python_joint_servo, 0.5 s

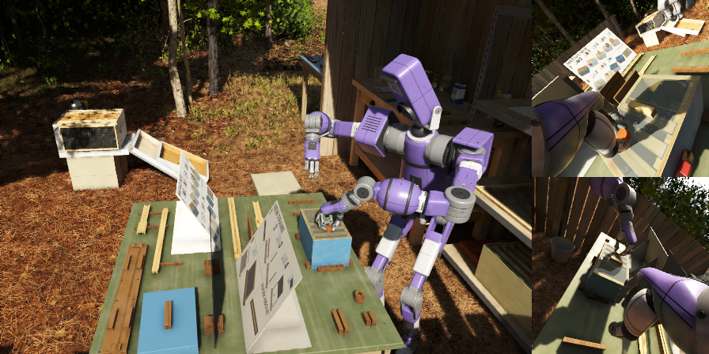R joints -23 65 71 136 99 -76 -12, 321 -330 218, 1 -1 -100, 80 60 0, 34, tips 15 23 124, 24 71 126, 7 71 125, -10 40 66. L joints 109 20 -84 90 81 -54 2, 522 -93 148, 1 -3 -100, -38 93 -4, 13, tips 15 -34 124, 24 -62 125, 6 -61 125, -10 -43 56. Torso joints 413. Base. Camera 1627 635 988, -65 -62 -44, -69 72 1
right.servo_j([-0.408, 1.143, 1.231, 2.372, 1.723, -1.331, -0.215])
right.gripper.move(0.034)
right.move_thumb(0.015, 0.023, 0.124)
right.move_index(0.024, 0.071, 0.126)
right.move_middle(0.007, 0.071, 0.125)
right.move_ring(-0.010, 0.040, 0.066)
left.servo_j([1.894, 0.357, -1.472, 1.578, 1.406, -0.934, 0.031])
left.gripper.move(0.013)
left.move_thumb(0.015, -0.034, 0.124)
left.move_index(0.024, -0.062, 0.125)
left.move_middle(0.006, -0.061, 0.125)
left.move_ring(-0.010, -0.043, 0.056)
torso.move(0.413)
base.move(0.000, 0.000, 0.000)

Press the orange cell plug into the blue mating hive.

right.servo_j([-0.407, 1.144, 1.233, 2.372, 1.725, -1.333, -0.214])
right.move_index(0.024, 0.072, 0.126)
right.move_ring(-0.011, 0.041, 0.065)
left.servo_j([1.898, 0.358, -1.468, 1.582, 1.409, -0.948, 0.035])
left.gripper.move(0.000)
left.move_thumb(0.018, -0.062, 0.112)
left.move_index(0.021, -0.047, 0.121)
left.move_middle(0.005, -0.047, 0.119)
